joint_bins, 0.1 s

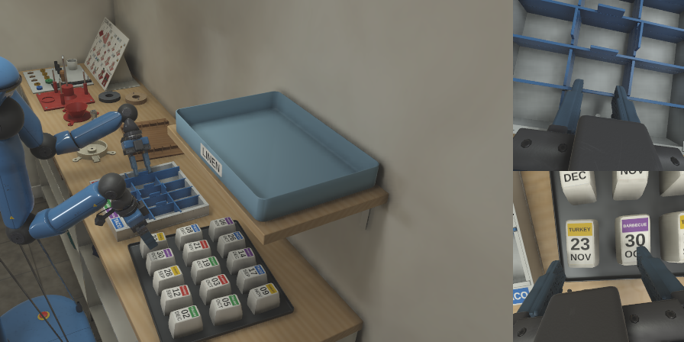R joints 30 -7 135 12 -107 -24, 397 -349 110, 39 0 -92, -1 -100 0, 94. L joints -6 16 95 36 -105 -73, 524 43 78, 0 -57 -82, -100 0 0, 39. Torso joints 712. Base. Camera 21 -1544 1141, 45 71 -54, 86 -51 6

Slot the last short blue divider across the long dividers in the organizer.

123 128 127 125 131 135 255 128 128 126 128 130 126 85 128 128 128 128
